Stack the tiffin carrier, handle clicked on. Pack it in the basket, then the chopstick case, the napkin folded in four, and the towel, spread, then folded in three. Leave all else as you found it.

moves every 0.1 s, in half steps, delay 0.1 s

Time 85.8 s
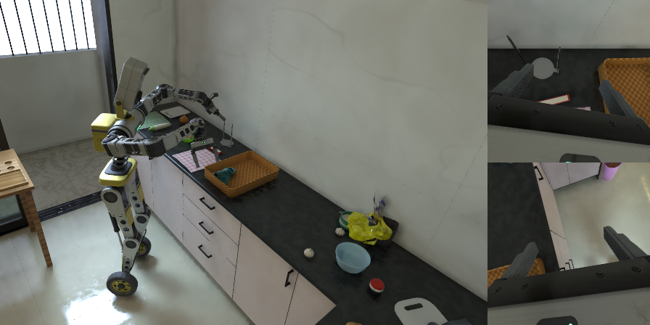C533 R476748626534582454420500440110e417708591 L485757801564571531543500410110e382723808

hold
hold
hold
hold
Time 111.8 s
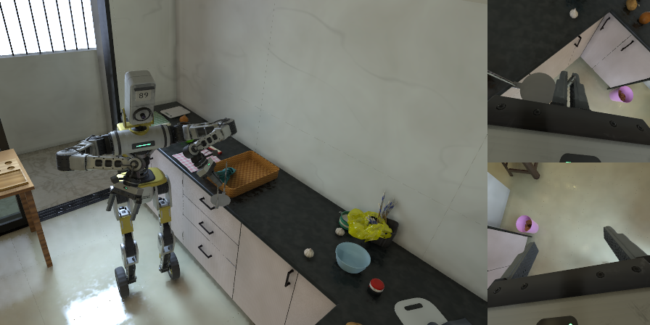C533 R397748515478582447408500539110e336708550 L496747581569571485478500402006e498704651

B535500509
B540500511
B544501512
B548501513
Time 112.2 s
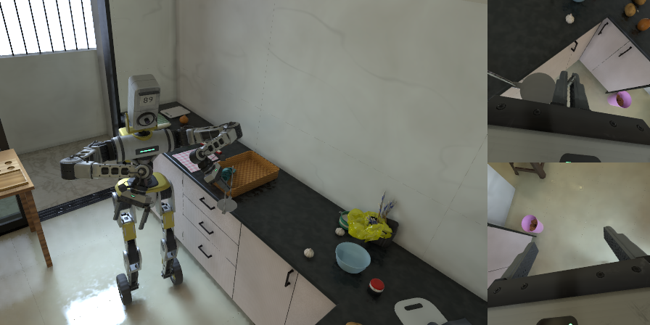C533 R409748502480582446407500536110e346708536 L506747571569571487481500402006e505704641

B552501514
B556501516
B560501517
B563501517
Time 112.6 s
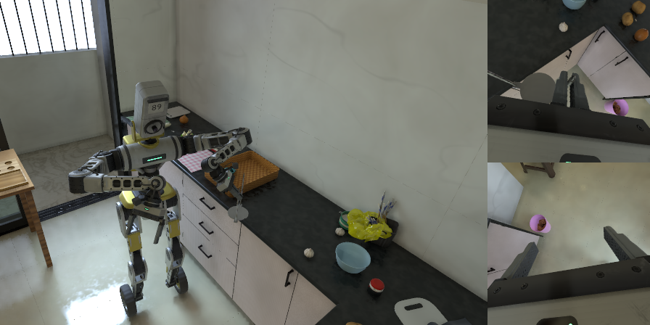C533 R431748481482582445405500531110e368708509 L525747555570571490486500401006e521704623

B565501518
B567501518
B569501519
B571501520
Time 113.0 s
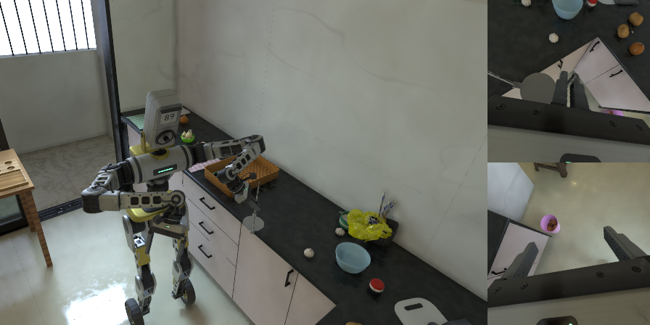C533 R452748461485582445404500526110e385708490 L542747540570571494491500400006e533704610

R502500500 B573501520
B574501520
B574502520
B574502520
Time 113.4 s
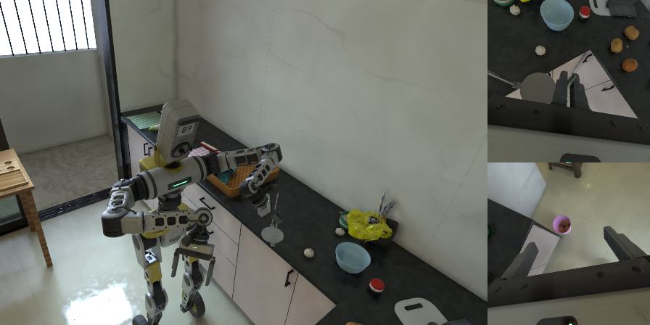C533 R481748438488582444402500520110e412708463 L566748522570571498497500400006e552704592

B573501520
B572501520
B571501520
L500498502 B570501519
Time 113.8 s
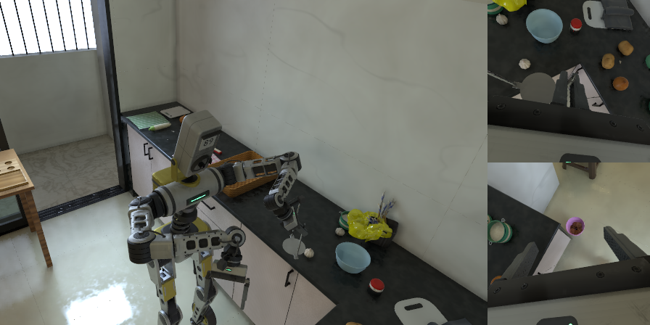C533 R510748417492582443401500514110e440708438 L590748507570571502503500400006e572704575

L500500502502498500500 B568501519
R498500500 L500498500 B566502518
L498498500 B563501517
B560501516
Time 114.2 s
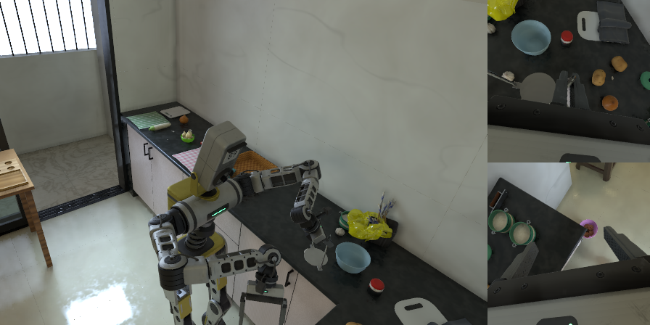C533 R542748398495582443400500508110e474708411 L616748492570571508511500401006e597704557

B557501516
B553501515
B549500514
B545500512
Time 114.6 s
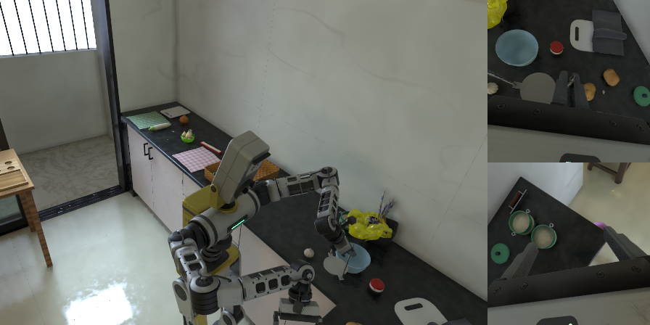C533 R563748387498582443400500504110e492708399 L633748483569571511515500401006e609704549

B540500511
B535501510
B531501508
B526500507
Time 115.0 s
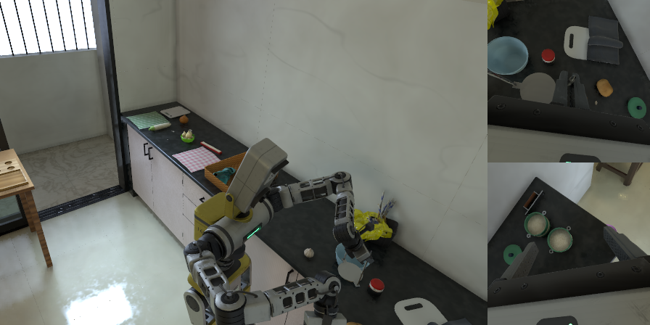C533 R582748377500582443400500501110e513708385 L648748477569571513518500402006e624704540

B520500506
B515500504
B510500502
hold
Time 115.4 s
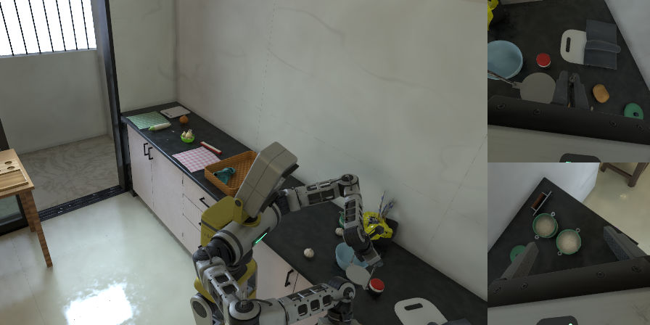C533 R589748374501582443400500499110e520708382 L654748474569571514519500402006e628704538

hold
hold
hold
hold
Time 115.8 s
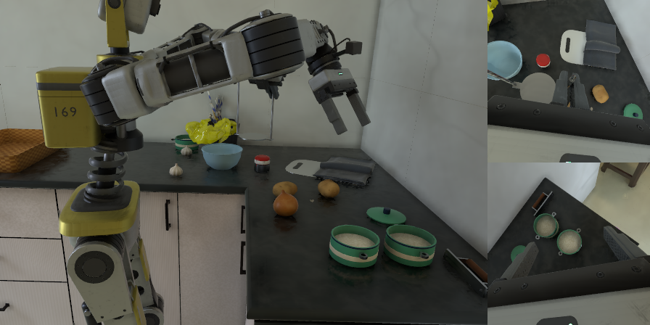C517 R561538441544582463436500423110e512498394 L527538556534571562587500452006e463494577

hold
hold
hold
hold
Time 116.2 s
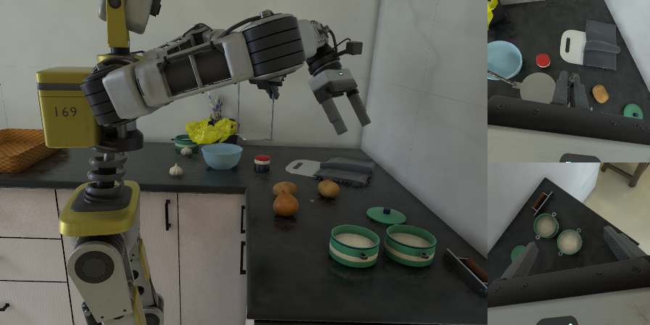C517 R561538441544582463436500423110e512498394 L527538556534571562587500452006e463494577

hold
hold
hold
hold
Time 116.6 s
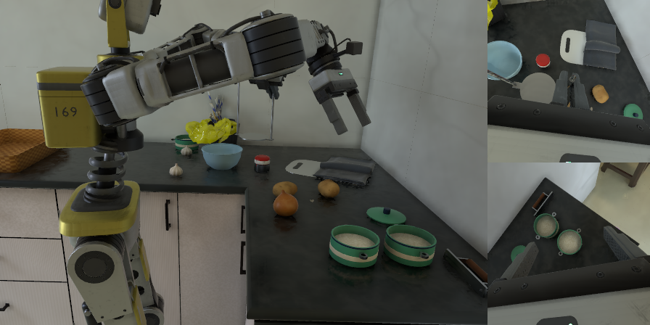C517 R562538441544582463436500423110e512498394 L527538556534571562587500452006e463494577

hold
hold
hold
hold
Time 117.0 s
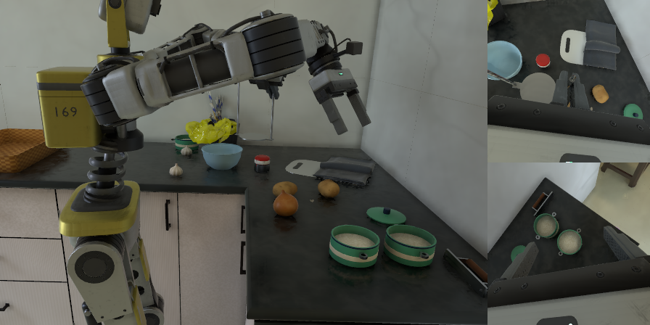C517 R562538441544582463436500423110e512498394 L527538556534571562587500452006e463494577

B499500495
B499500487
B499500477
L501498497 B500500467
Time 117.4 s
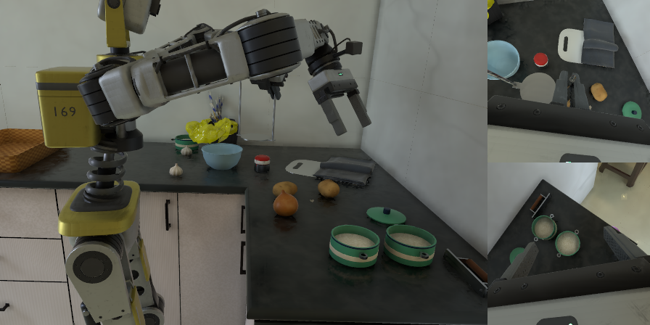C517 R560538436543582462433500425110e509498390 L530538552536571560586500448006e467494576

R501500497 B499500458
L501498497 B499500450
R498500497 B498500443
B498500437
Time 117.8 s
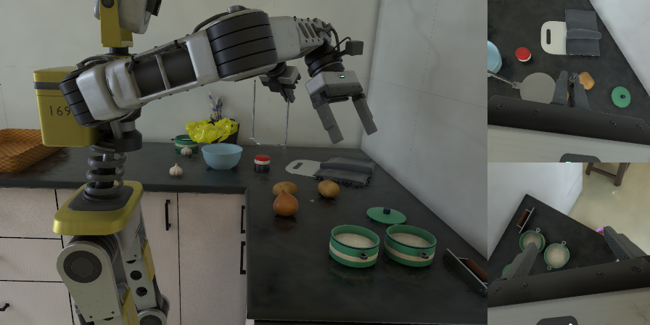C517 R555538418538582457425500434110e500498381 L540538537543571555579500438006e478494570

B498500432
L499498498 B498500427
B498500423
L499498498 B498500421
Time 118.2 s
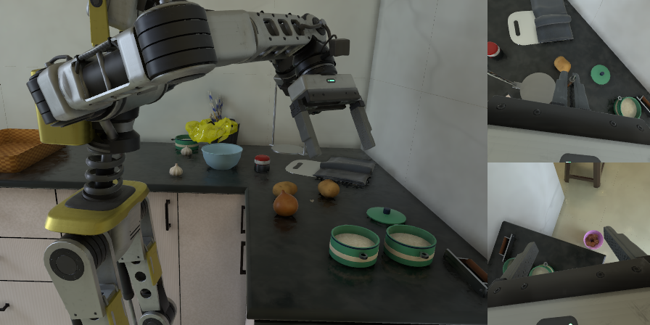C517 R539538387526582449411500454110e474498363 L553538505555571543561500421006e502494551

B498501420
B498501420
B498500421
B498500424
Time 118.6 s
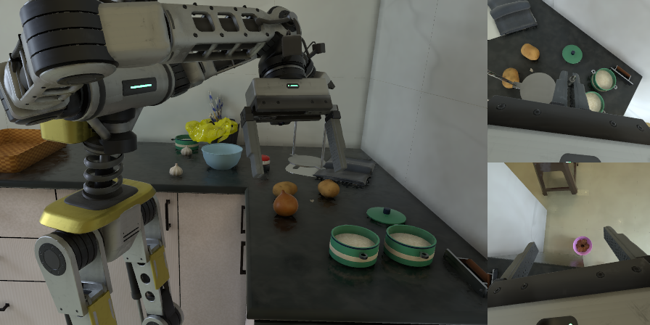C517 R519538363515582445403500474110e454498354 L558538476563571530543500410006e516494534

B498500427
B498500432
B498500438
B499500444
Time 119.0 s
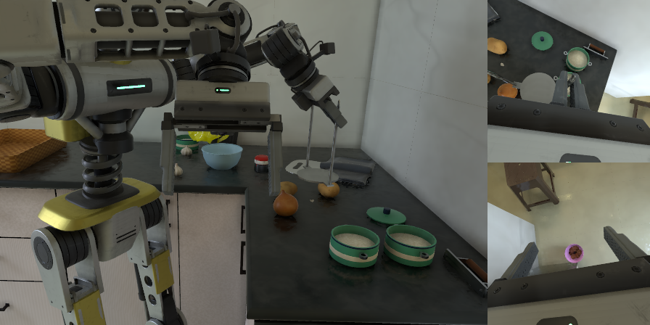C517 R493538344503582443400500496110e428498349 L556538446569571516523500403006e528494511

B499500451
B499500460
B499500469
R501498502 L501498504 B499500478
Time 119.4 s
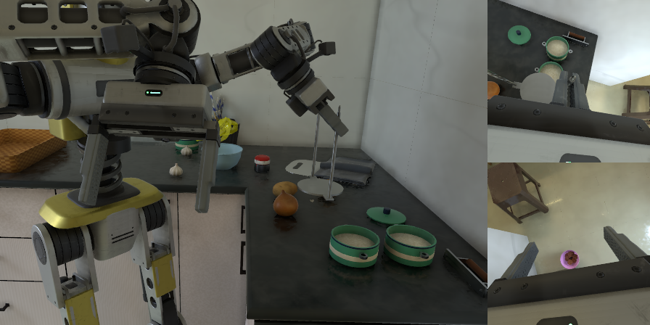C517 R475538335495582443400500510110e409498350 L551538427570571506509500400006e533494494

B500500487
R504500502
hold
hold
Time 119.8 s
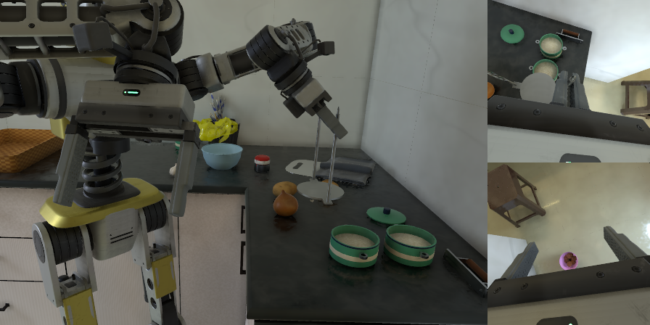C517 R472538333493582443401500513110e405498350 L550538423570571504505500400006e534494489

hold
hold
hold
hold
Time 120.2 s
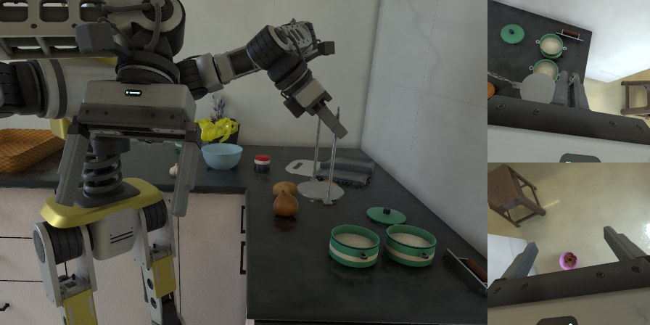C517 R472538333493582443401500513110e405498350 L550538423570571504505500400006e534494489

hold
hold
hold
hold
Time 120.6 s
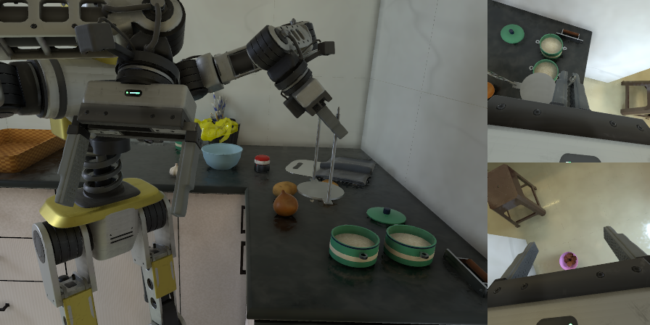C517 R472538334493582443401500513110e405498350 L550538423570571504505500400006e534494489

hold
hold
hold
hold
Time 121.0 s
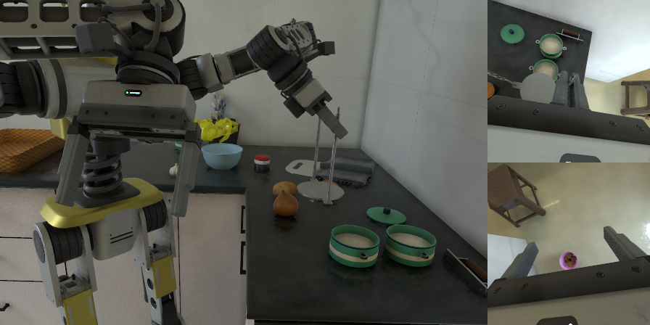C517 R472538333493582443401500513110e405498350 L550538423570571504505500400006e534494489

hold
hold
hold
hold
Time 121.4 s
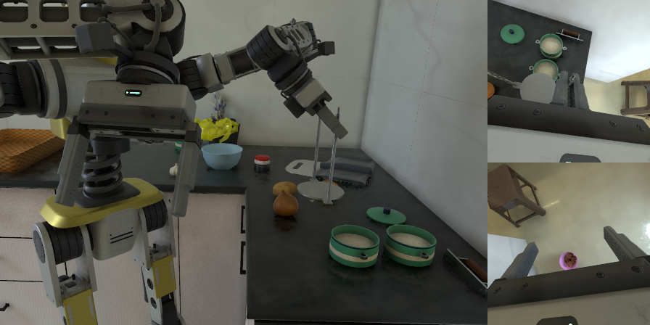C517 R471538333493582443401500513110e405498350 L550538423570571504505500400006e534494489

hold
hold
hold
hold
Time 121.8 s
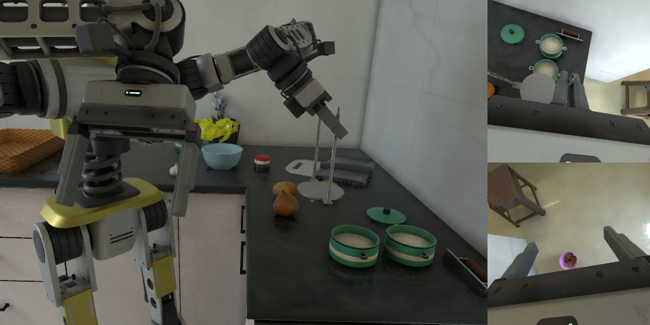C517 R471538333493582443401500513110e405498350 L550538423570571504505500400006e534494489

hold
hold
hold
hold
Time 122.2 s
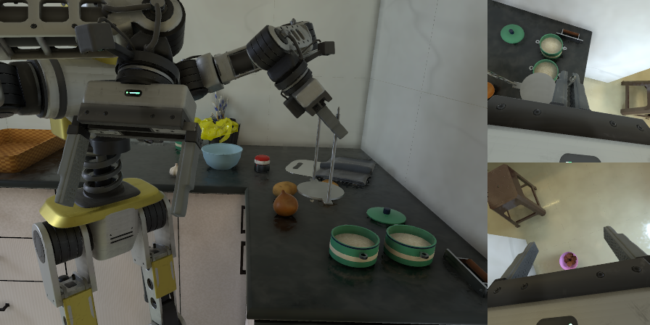C517 R471538333493582443401500513110e405498350 L550538423570571504505500400006e534494489

hold
hold
hold
hold
